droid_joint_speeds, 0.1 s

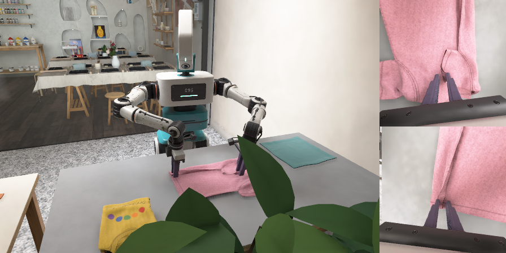R joints 90 27 -99 80 100 -89 -44, 478 -148 805, -21 -2 -98, 97 9 -21, 20. L joints 81 20 -82 56 90 -100 -49, 537 167 805, -25 -2 -97, -96 -9 25, 20. Torso joints 284. Base. Camera 1498 -323 1478, -90 22 -38, 24 97 0

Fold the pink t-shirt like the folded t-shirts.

[-0.02, -0.11, 0.03, -0.26, -0.02, -0.01, -0.14, 0.84, 0.02, -0.06, 0.01, -0.19, -0.06, 0.06, -0.15, 0.84, 0.000, 0.000, 0.000, 0.00]
